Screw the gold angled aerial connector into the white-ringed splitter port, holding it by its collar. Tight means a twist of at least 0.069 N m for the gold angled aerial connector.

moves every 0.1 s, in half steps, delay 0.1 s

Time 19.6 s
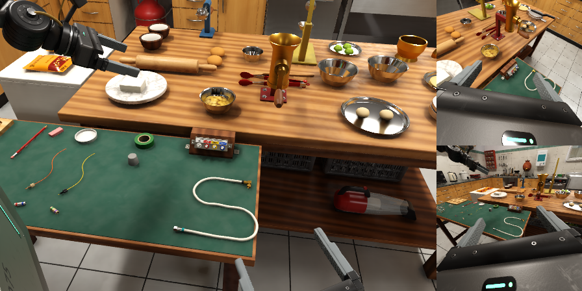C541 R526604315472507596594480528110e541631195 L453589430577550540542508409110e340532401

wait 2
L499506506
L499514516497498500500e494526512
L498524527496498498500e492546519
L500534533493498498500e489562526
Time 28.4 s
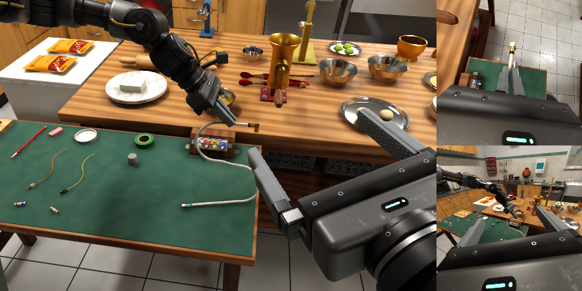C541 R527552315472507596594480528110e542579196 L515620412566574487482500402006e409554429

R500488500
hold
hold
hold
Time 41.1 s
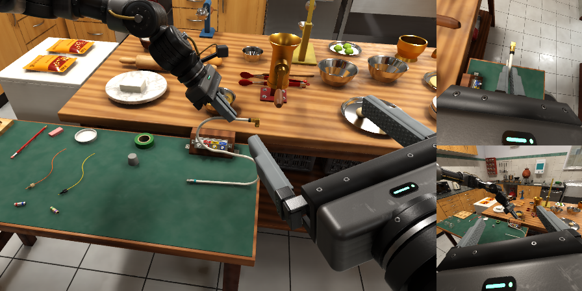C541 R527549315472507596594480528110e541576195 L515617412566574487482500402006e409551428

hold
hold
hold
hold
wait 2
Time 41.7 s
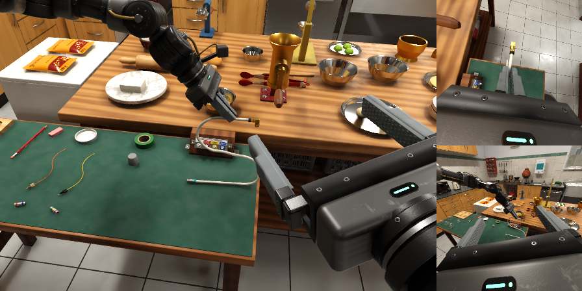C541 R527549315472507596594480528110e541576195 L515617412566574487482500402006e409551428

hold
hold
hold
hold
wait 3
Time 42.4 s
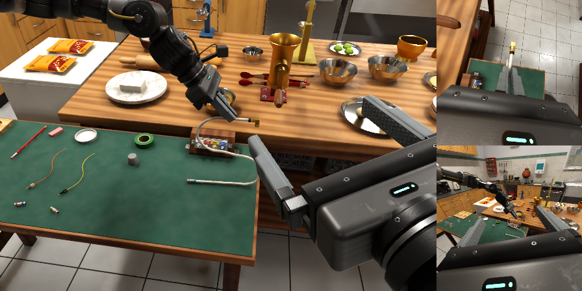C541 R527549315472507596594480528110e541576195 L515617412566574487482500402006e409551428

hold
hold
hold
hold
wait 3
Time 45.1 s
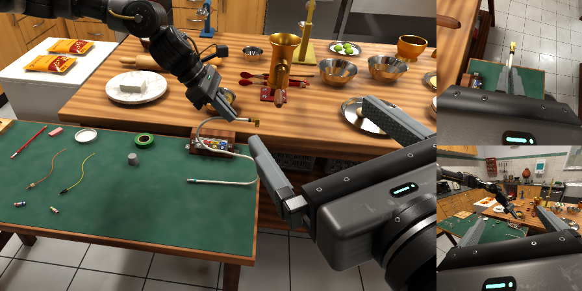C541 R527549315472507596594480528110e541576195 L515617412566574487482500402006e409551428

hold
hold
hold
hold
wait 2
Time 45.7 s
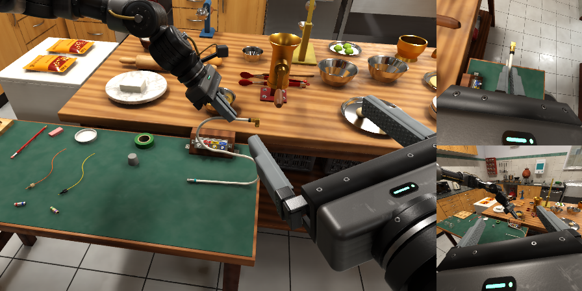C541 R527549315472507596594480528110e541576195 L515617412566574487482500402006e409551428

hold
hold
hold
hold
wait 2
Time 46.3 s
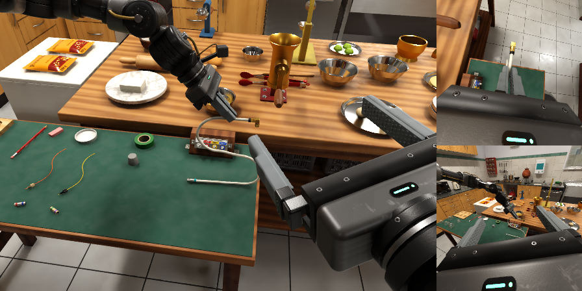C541 R527549315472507596594480528110e541576195 L515617412566574487482500402006e409551428

hold
hold
hold
hold
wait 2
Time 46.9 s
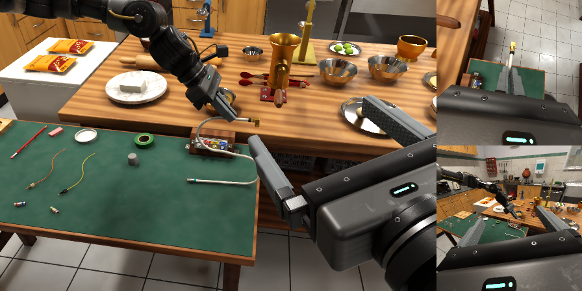C541 R527549315472507596594480528110e541576195 L515617412566574487482500402006e409551428

hold
hold
hold
hold
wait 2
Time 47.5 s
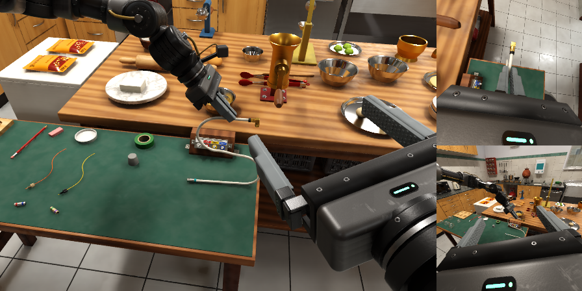C541 R527549315472507596594480528110e541576195 L515617412566574487482500402006e409551428

hold
hold
hold
hold
hold
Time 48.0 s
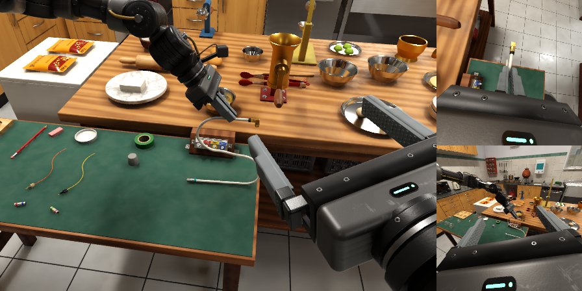C541 R527549315472507596594480528110e541576195 L515617412566574487482500402006e409551428

hold
hold
hold
hold
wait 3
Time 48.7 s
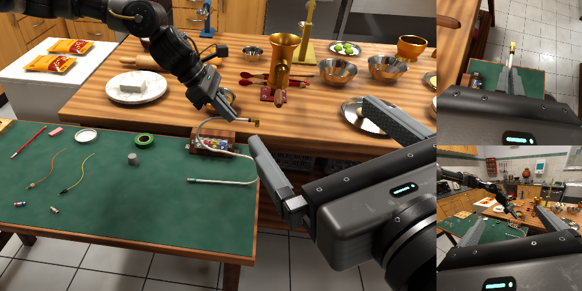C541 R527549315472507596594480528110e541576195 L515617412566574487482500402006e409551428

hold
hold
hold
hold
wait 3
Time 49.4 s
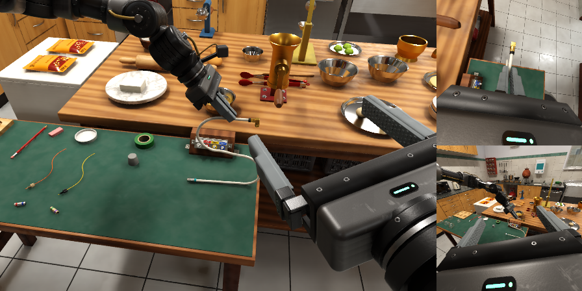C541 R527549315472507596594480528110e541576195 L515617412566574487482500402006e409551428

hold
hold
hold
hold
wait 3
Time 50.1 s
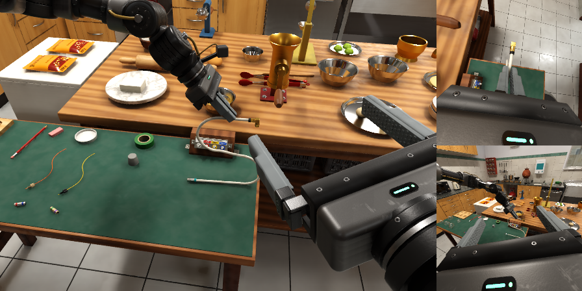C541 R527549315472507596594480528110e541576195 L515617412566574487482500402006e409551428

hold
hold
hold
hold
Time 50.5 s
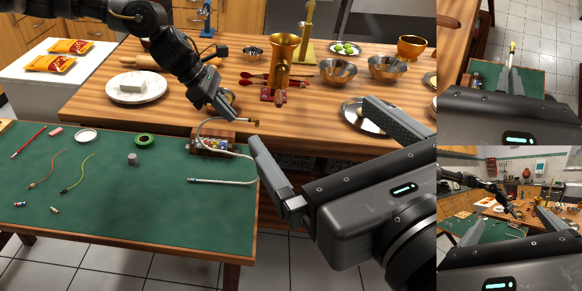C541 R527549315472507596594480528110e541576195 L515617412566574487482500402006e409551428

hold
hold
hold
hold
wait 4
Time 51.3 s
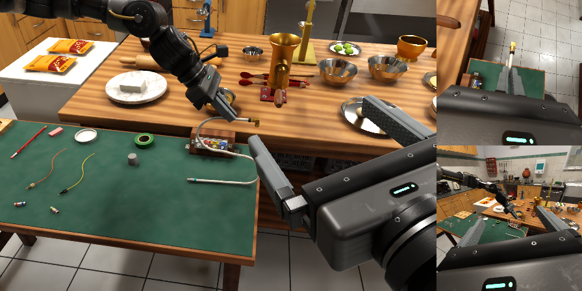C541 R527549315472507596594480528110e541576195 L515617412566574487482500402006e409551428

hold
hold
hold
hold
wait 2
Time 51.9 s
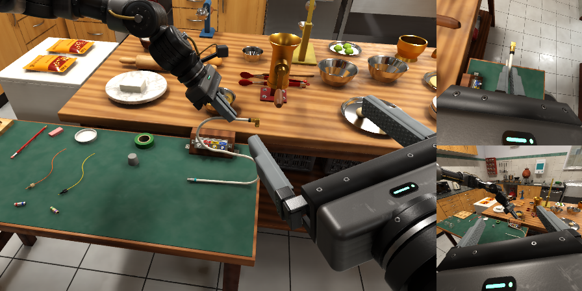C541 R527549315472507596594480528110e541576195 L515617412566574487482500402006e409551428

hold
hold
hold
hold
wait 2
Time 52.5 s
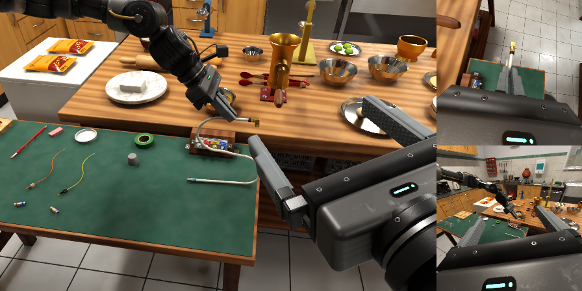C541 R527549315472507596594480528110e541576195 L515617412566574487482500402006e409551428

hold
hold
hold
hold
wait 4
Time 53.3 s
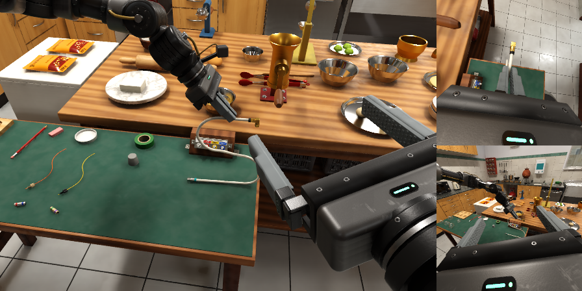C541 R527549315472507596594480528110e541576195 L515617412566574487482500402006e409551428

hold
hold
hold
hold
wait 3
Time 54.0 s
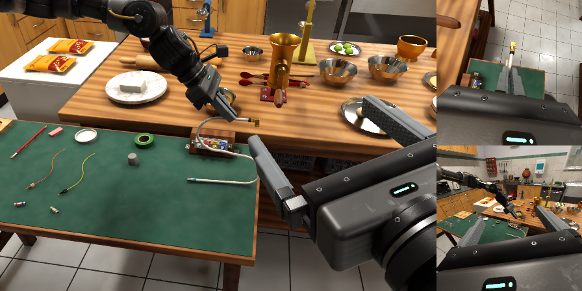C541 R527549315472507596594480528110e541576195 L515617412566574487482500402006e409551428

hold
hold
hold
hold
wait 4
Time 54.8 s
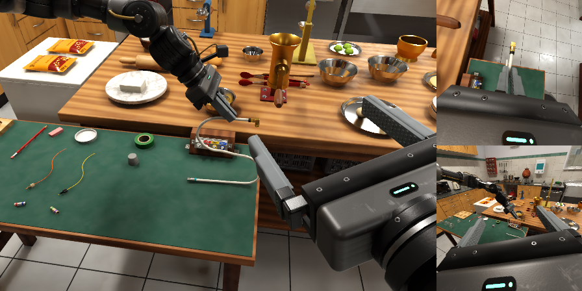C541 R527549315472507596594480528110e541576195 L515617412566574487482500402006e409551428

hold
hold
hold
hold
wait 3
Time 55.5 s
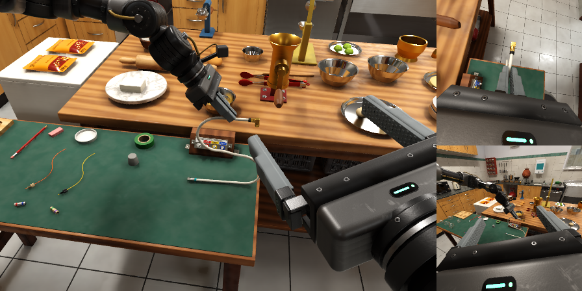C541 R527549315472507596594480528110e541576195 L515617412566574487482500402006e409551428

hold
hold
hold
hold
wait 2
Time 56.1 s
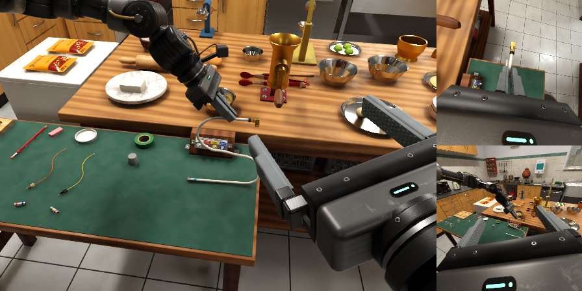C541 R527549315472507596594480528110e541576195 L515617412566574487482500402006e409551428

hold
hold
hold
hold
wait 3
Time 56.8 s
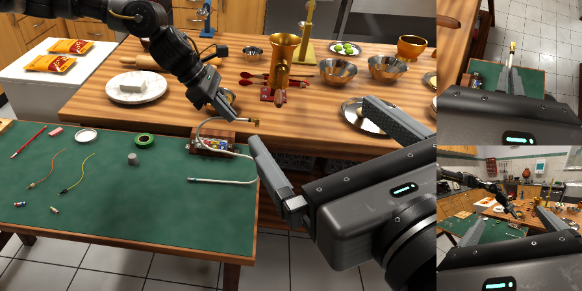C541 R527549315472507596594480528110e541576195 L515617412566574487482500402006e409551428

hold
hold
hold
hold
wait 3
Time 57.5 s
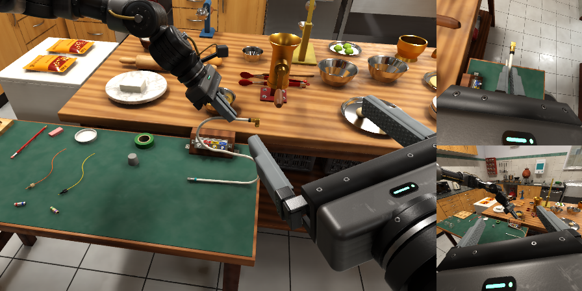C541 R527549315472507596594480528110e541576195 L515617412566574487482500402006e409551428

hold
hold
hold
hold
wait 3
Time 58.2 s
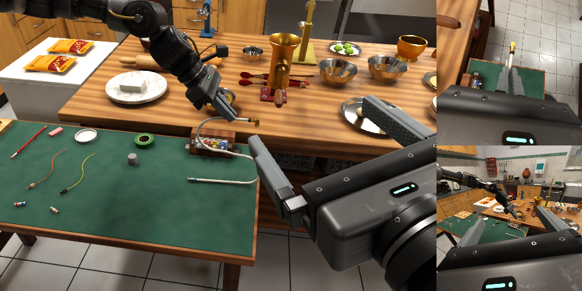C541 R527549315472507596594480528110e541576195 L515617412566574487482500402006e409551428

hold
hold
hold
hold
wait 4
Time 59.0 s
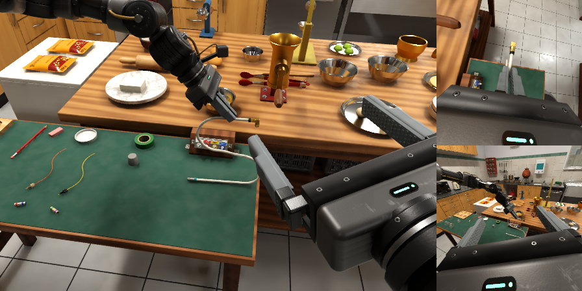C541 R527549315472507596594480528110e541576195 L515617412566574487482500402006e409551428

hold
hold
hold
hold
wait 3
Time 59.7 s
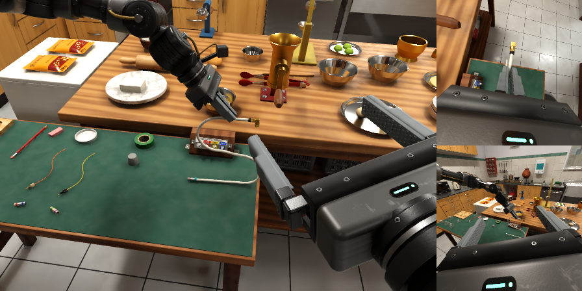C541 R527549315472507596594480528110e541576195 L515617412566574487482500402006e409551428

hold
hold
hold
hold
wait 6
